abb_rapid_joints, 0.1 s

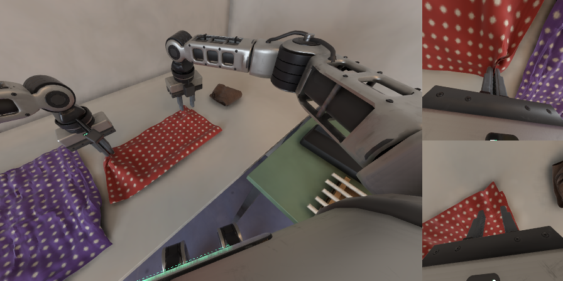R joints 86 14 -90 61 84 -82 34, 575 -68 856, 11 3 -99, 24 -97 0, 34. L joints 98 45 -112 99 93 -73 -105, 457 213 829, 0 0 -100, -39 92 -1, 3. Torso joints 344. Base. Head -17 52. Camera 112 -22 1211, 59 -18 -78, -30 -96 0
T_ROB_R: MoveAbsJ [86.1,13.7,-90.1,61.3,83.5,-81.7,34.2], vmax, fine, tool0;
T_ROB_R: g_MoveTo 34.2;
T_ROB_L: MoveAbsJ [98.0,45.0,-112.2,98.9,93.3,-72.6,-104.9], vmax, fine, tool0;
T_ROB_L: g_MoveTo 3.0;
Set_torso [344.2];
Set_base [0.0,0.0,0.0];
Set_head [-17.2,51.6];

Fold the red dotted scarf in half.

T_ROB_R: MoveAbsJ [87.5,13.8,-89.3,63.3,84.4,-84.1,33.9], vmax, fine, tool0;
T_ROB_L: g_MoveTo 4.2;
